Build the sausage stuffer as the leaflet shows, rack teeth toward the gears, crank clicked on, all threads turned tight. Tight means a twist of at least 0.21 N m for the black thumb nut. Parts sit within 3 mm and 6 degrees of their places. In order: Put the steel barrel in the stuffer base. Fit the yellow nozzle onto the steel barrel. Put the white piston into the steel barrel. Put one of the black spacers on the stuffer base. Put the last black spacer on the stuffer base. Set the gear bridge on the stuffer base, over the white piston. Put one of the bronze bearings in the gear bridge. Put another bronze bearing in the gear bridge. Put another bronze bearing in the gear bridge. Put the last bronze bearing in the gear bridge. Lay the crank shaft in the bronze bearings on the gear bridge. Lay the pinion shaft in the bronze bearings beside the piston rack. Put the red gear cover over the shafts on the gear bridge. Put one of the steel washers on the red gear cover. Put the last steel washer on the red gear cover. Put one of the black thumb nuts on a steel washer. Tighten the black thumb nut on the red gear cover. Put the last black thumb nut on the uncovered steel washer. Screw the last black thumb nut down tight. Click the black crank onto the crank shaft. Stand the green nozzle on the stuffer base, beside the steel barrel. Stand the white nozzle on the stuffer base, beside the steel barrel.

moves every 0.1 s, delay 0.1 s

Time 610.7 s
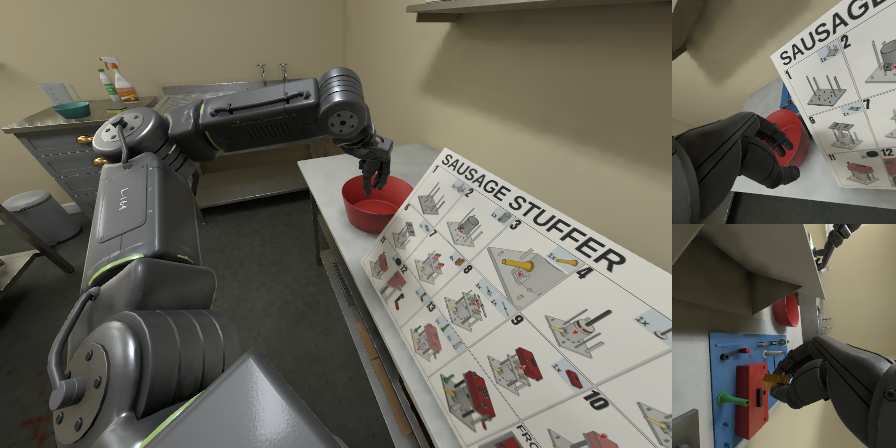C541 R642561300533585541424499564007t513529604i520549605m505549605r491535547l482535543e616544206 L518567358500600499435499424021t512477605i520444606m505444606r492466555l482467550e428537335 E541540

R549475459501523500500e499491480
R553483459501523500500e499494483
R554489459500524499500e499495486
R554498460500523499500e499498488
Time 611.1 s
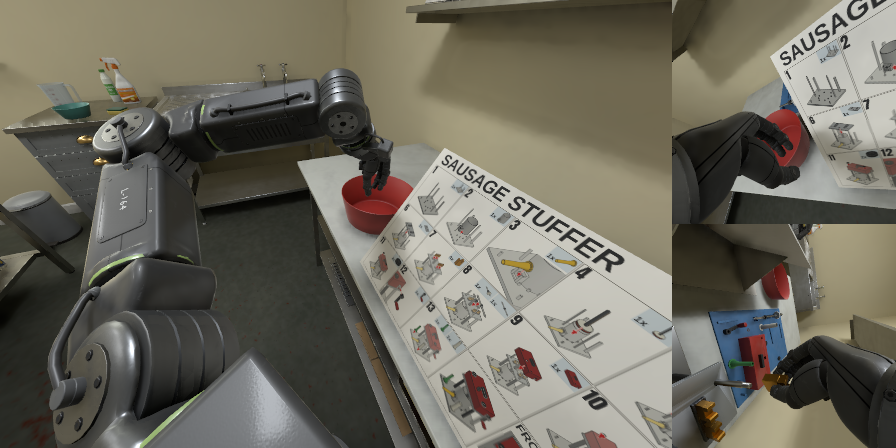C541 R658554287542585533442497582007t513529604i520549605m505549605r491535547l482535543e616541199 L518568358500600499435499424021t512477605i520444606m505444606r492466555l482467550e428537335 E541540

R553507460499522499500
R548521461499519499500
R543534462499516499500
R534545462499512499500
